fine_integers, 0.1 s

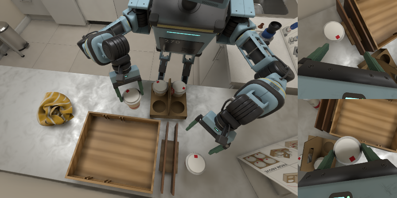R 555 -175 200, 39 23 -89, 53 -85 1, 83. L 672 136 157, 35 -33 -88, -60 -80 6, 110. Base. Camera 801 -25 726, -42 -12 -90, -21 98 -4
55470,-17543,20005,-28298,-8216,-6783,8348,67210,13569,15676,27173,-8852,6562,10977,0,0,0

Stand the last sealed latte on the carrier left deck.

53818,-12274,19290,-26286,-12029,-6342,7565,70777,14569,15745,28342,-7192,6718,10979,-4,-3,0
